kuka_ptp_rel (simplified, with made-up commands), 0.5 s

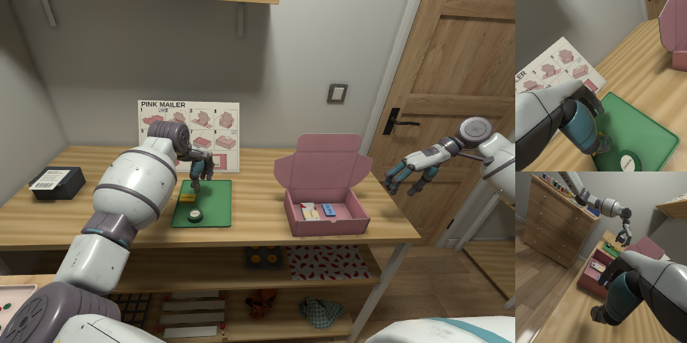R joints 73 44 -35 91 101 -86 -57, 717 -212 152, 1 17 -98, -1 98 17, 50, tips 21 23 153, 30 93 155, 6 93 155. L joints 66 54 -28 87 65 -70 -5, 810 450 111, 0 0 -100, -94 33 0, 54, tips 21 -21 153, 30 -95 155, 6 -95 154. Torso joints 469. Base. Camera 89 338 649, 82 -9 -56, -7 -100 6

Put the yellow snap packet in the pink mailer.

R: PTP_REL {A1 -0.11, A2 0.01, A3 -0.01, A4 -0.05, A5 0.00, A6 0.04, A7 -0.09}
L: PTP_REL {A1 -0.58, A2 -0.86, A3 -0.97, A4 -5.25, A5 -9.38, A6 3.11, A7 12.93}
L: GRIP(54.4)
